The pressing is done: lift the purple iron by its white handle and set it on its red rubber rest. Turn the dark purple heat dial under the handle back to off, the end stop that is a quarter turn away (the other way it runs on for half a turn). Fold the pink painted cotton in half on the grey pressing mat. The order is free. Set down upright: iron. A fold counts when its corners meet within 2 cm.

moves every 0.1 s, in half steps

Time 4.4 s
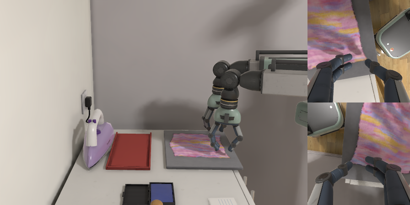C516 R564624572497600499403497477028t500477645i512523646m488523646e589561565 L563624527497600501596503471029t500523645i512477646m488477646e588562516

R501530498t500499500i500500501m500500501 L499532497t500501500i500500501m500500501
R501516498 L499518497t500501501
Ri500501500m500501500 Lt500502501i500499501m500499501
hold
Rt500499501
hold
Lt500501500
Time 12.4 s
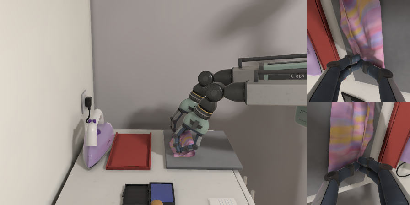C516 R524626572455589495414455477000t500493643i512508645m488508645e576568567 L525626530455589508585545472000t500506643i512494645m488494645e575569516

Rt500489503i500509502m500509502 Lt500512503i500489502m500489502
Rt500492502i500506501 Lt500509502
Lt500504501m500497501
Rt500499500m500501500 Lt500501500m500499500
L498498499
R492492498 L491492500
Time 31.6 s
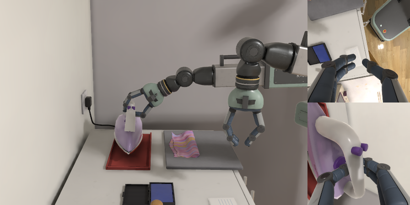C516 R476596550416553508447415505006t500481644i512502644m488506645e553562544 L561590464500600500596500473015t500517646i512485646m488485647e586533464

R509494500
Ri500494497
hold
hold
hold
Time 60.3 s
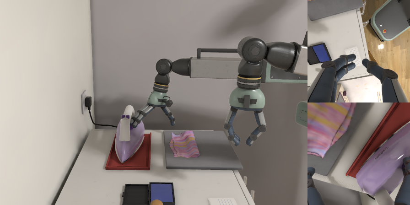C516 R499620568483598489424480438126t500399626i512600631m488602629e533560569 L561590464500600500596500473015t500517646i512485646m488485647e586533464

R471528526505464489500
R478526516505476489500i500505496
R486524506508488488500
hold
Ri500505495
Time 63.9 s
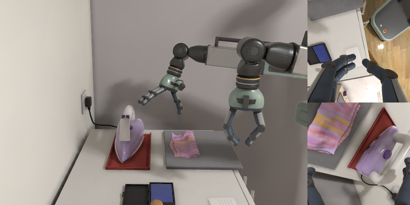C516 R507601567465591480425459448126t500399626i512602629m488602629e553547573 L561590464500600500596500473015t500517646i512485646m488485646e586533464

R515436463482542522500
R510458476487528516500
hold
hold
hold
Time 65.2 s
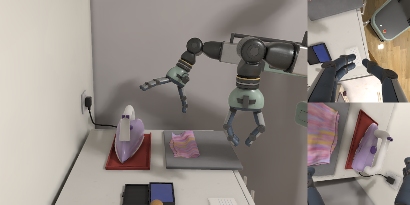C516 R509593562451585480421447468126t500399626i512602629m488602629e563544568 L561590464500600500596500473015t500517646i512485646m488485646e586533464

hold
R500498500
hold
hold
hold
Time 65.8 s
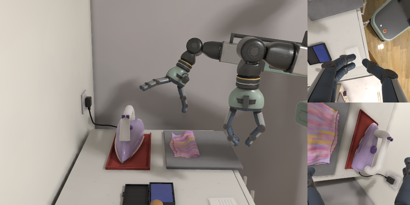C516 R509593563451585480421447468126t500399626i512602629m488602629e563544568 L561590464500600500596500473015t500517646i512485646m488485646e586533464

done
